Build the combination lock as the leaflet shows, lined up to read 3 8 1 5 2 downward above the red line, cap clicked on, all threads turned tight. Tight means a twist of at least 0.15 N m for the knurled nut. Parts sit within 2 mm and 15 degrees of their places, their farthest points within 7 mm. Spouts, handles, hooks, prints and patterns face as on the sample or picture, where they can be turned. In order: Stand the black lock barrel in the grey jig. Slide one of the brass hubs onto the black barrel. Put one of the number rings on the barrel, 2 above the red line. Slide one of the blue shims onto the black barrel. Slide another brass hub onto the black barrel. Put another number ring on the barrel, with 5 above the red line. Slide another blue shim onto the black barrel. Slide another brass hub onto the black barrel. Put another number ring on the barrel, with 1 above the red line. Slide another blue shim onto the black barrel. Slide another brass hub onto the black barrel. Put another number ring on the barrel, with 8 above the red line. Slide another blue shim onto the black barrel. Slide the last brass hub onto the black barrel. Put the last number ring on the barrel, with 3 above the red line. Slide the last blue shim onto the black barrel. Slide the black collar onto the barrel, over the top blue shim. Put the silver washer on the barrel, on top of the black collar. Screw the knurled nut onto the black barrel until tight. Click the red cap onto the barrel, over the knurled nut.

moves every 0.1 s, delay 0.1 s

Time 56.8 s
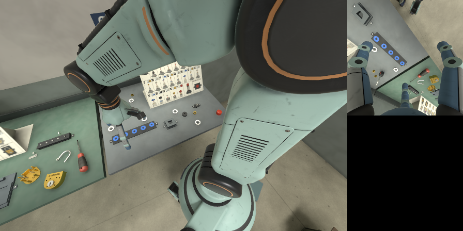C555 R454605309499600500429499430142t500418647i571541647m429541647e526507278

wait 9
R499501501t500501500i499500500m501500500
R494503507500498500500t500512500i490494500m510494500
R487506515500495499500
R480509524500493499500t500511499i491495499m509495499
R476512529500492500500t500507499i491495499m509495499
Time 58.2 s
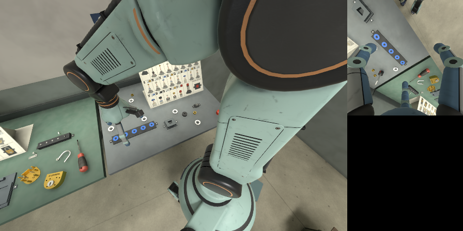C555 R451606312500600500431500427129t500428647i563536647m437536647e522507281

R474513531500491500500t500506500i490495500m510495500
R474513531501491500500t500505500i490494500m510494500
R474513532501491501500t500506500i489494500m511494500
R474512532500491501500t500507500i490494500m510494500
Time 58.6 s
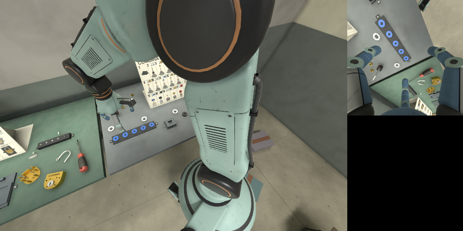C555 R439612327501600500443500418104t500437647i550529647m450529647e505514291

R475512530500491500500t500508500i490494500m510494500
R474513531501490500500t500508500i490494500m510494500
R474513531501491501500t500509500i490494500m510494500
R474512531500491501500t500509500i490494500m510494500
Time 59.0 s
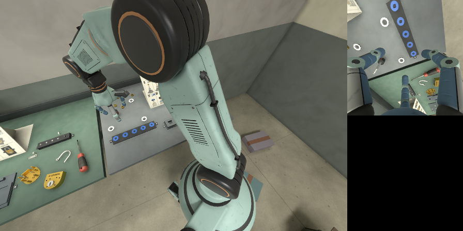C555 R429616339501600499454500411082t500445647i540523647m460523647e495520298

R474512531500491501500t500510500i490494500m510494500
R474513531501491501500t500512500i490494500m510494500
R474513530501491501500t500512500i489494500m511494500
R474513530500491500500t500512500i491495500m509495500
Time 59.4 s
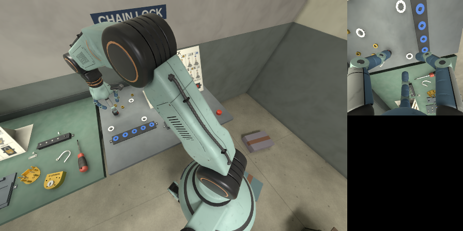C555 R416622354500600499468500405053t500459647i527516647m473516647e482535310

R475512530500491500500t500512500i495497500m505497500
R477512528501492501500t500512500i497498500m503498500
R482509522501494501500t500503499i494496498m506496498
R488505514501496501500t500512495i482489491m518489491
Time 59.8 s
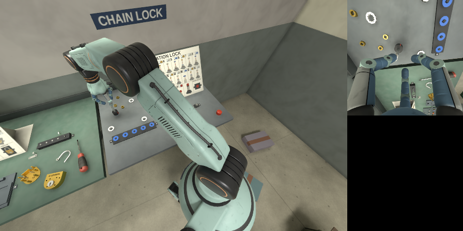C555 R406628367501600499481499402032t500474647i520512647m480512647e473551318

R494503507t500504499i495497498m505497498
Rt500512496i489494494m511494494
R500499500500500500500t500496502i507504504m493504504
Rt500497502i510506504m490506504
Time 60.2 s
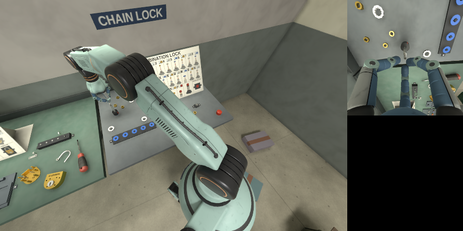C555 R403629370500600500483500401012t500481644i510505642m490505642e472553319

hold
hold
hold
Rt500500501
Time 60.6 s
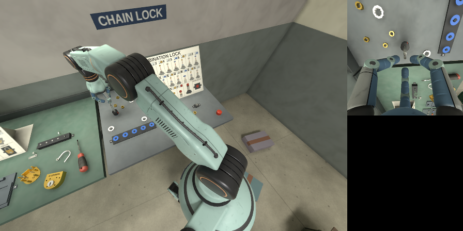C555 R403628370500600500483500401028t500478646i519511646m481511646e472553319

hold
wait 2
R500506500
R500513499
R499518499500501500500
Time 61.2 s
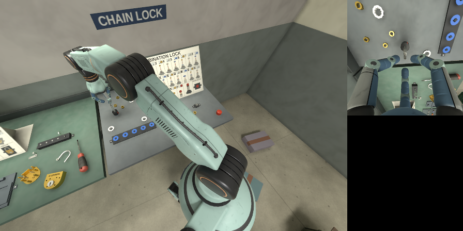C555 R403630370500600500483500401029t500478647i520511646m480511646e471554319

R499521500
R500523500
R500520500
R500515500
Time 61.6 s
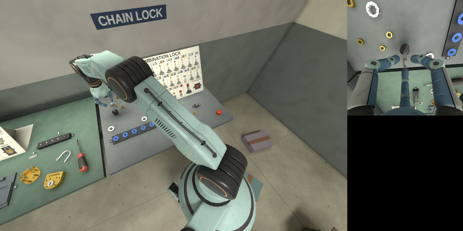C555 R403638370500600500482500402029t500478647i520511646m480511646e470556320

R501511499
R501506500
R500501500
hold
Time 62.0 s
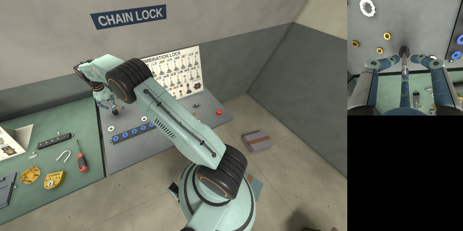C555 R403643370500600500482500402029t500478647i520511646m480511646e470558320

hold
Rt500506500i496498501m504498501
hold
Rt500506500i496498500m504498500
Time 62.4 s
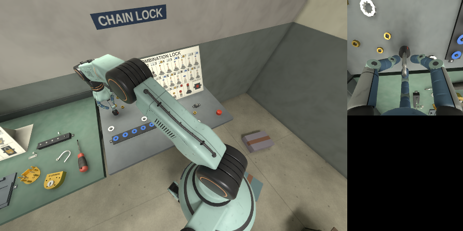C555 R403643370500600500482500402025t500481647i518511647m482511647e470558320

Rt500506500i495497500m505497500
Rt500506500i495497500m505497500
Rt500506500i495497500m505497500
Rt500506499i495497499m505497499
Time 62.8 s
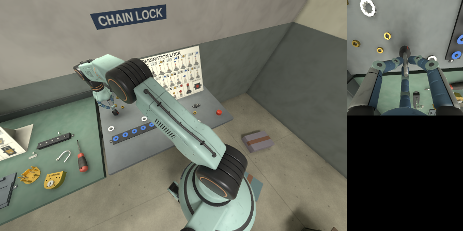C555 R403643370500600500482500402011t500488647i513507647m488507647e470558320

Rt500501499i499499499m506497499
Rt500505497i494496496m506496496
Rt500512493i486491491m513492491
Rt500514493i483490490m515491490
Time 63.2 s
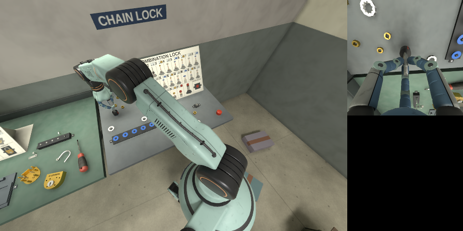C555 R403643370500600500482500402007t500489647i511506646m490506646e470558320

Rt500514493i485491491m514491491
Rm512490492
Rt500514492i486490491
Rt500515492i486489491
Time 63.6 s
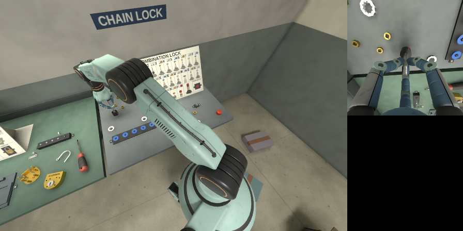C555 R403643370500600500482500402006t500490647i510507646m491507646e470558320

R500499500m513489491
R500494500i485488490
R501487500500501500500t500516491m513488490
R506479499500502500500m514488490
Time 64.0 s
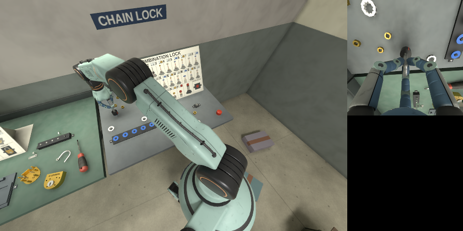C555 R403641370500600500482500402006t500490647i509506646m491506646e470556320

R514475497500504500500t500517491i484488489m514487490
R528475495500509500500i484487489
R540479492500512500500t500519489i482486487m516486488
R547482491500513500500
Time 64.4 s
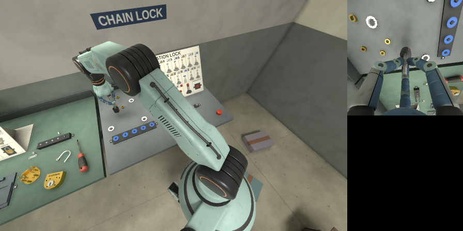C555 R415631367499600500470500405005t500489647i509506646m491506646e479542316

R548486490500514499500t500519489i483486487
R549488490500515499500m516486488
R549490490499515499500
R550491490499514499500
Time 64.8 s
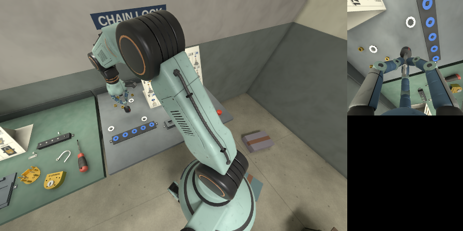C555 R436626363500600500450500413005t500489647i509506646m492506646e493527310

R550493490500514499500
R551495490500515500500
R549498490500514500500i484485487m515485488
R550500490499515499500
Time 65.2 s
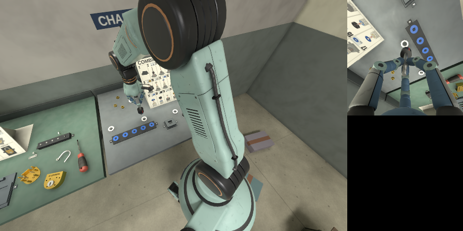C555 R458624358499600501432500426005t500489647i509506646m491506646e506517303

R550503490499515499500
R550506490500515499500
R546509490500513499500
R541510491500512499500
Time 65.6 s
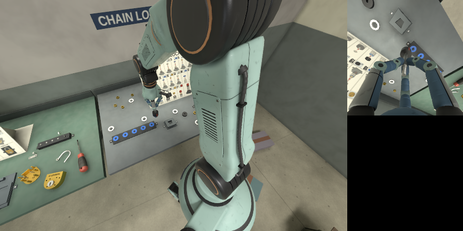C555 R479627354499600500418500443005t500489647i509506646m491505645e516512296

R536511493500511499500
R529510494500509499500t500520488i485485488m514485489
R523509495500507499500
R517506497500506500500
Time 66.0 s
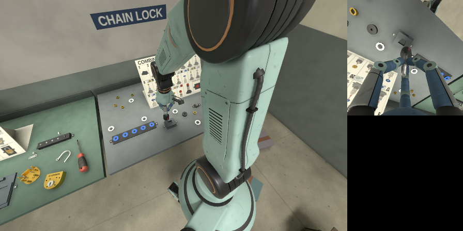C555 R491631351500600500411500454005t500489647i509506646m491505646e519511294

R511504498500504500500
R505502499
hold
hold
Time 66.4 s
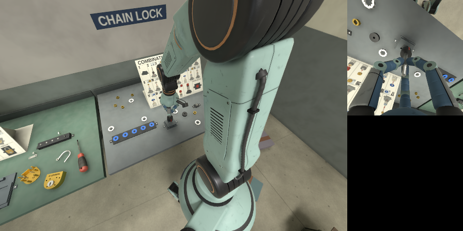C555 R496633350500600500409500459005t500489647i509506646m491505646e520510294

hold
hold
Ri486485489m513485490
hold
hold
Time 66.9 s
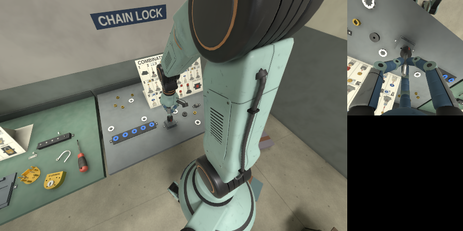C555 R495633350500600500409500458005t500489647i509506646m491505646e520510294

R498504501501499496500
R496508503502498494500
R496508503501498496500
R499506501
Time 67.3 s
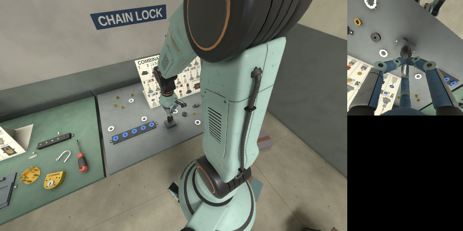C555 R495635351505600502410506457005t500489647i509506646m491505646e518512296

R500503500
hold
Rt500521487i487484489m512485489
hold
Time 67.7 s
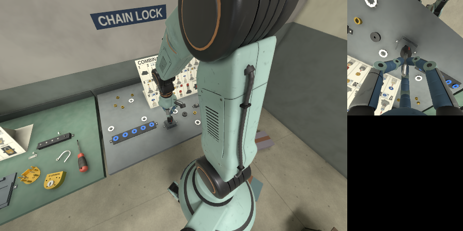C555 R494636351506600502410506456005t500489647i509506646m491505646e518512297

hold
hold
Rm511485490
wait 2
R500501500
R501502500500501500500
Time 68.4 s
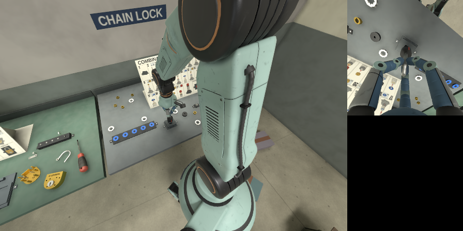C555 R494636351506600502410506457005t500489647i510505646m491505646e518512297

R501503500500502500500
R501504500i488485490m510485491
R500505500
R500505500
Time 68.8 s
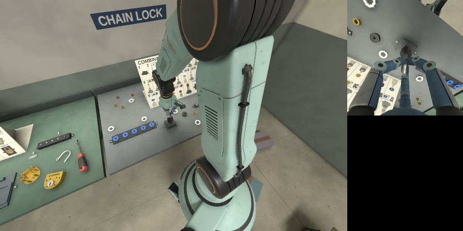C555 R495638351506600502409506458005t500489647i510505646m491505646e517512298

R500505500
R500505500
R500505499
R500505499
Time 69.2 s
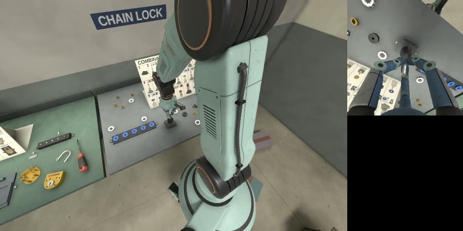C555 R495641351506600502409506458005t500489647i510505646m491505646e516513300

R500503500
R500501500
hold
Rt500522486m509485491
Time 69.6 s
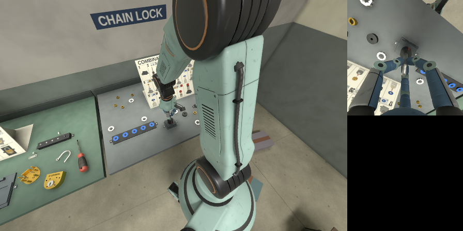C555 R495642351506600502409506458005t500489647i510505646m491505646e516514301

hold
Rt500512494i494493496m506493496
R500500500t500500501i500499500m501500500
Rt500498500i502501500m498501500
Rt500496500i503502500m496502500
Rt500493498i506503499m493503499
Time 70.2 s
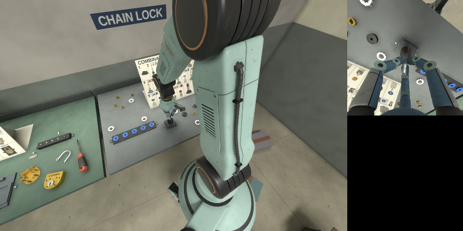C555 R495642351506600502409506458010t500486648i511506646m490506646e516514301

Rt500493499i506504500m494503500
Rt500496499i503502500
hold
Rt500501500
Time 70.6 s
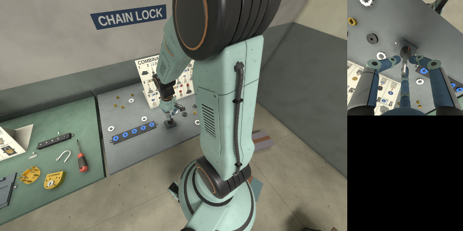C555 R495642351506600502409506458022t500480646i516509646m484509646e516514301

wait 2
R500490501499500503500t500496500i504503500m496503500
R501478501498500506500
R502469500
R502466500
